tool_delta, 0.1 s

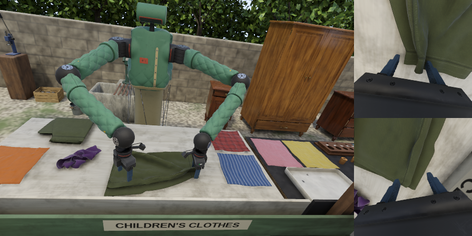R -165 667 612, 0 100 0, 71 0 -70, 71. L 193 733 734, 0 100 0, -9 0 100, 68. Base. Camera 1565, 6 48 87, 99 -12 0

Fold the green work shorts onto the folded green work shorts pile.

R512503502500500483500 L501486504500500500500
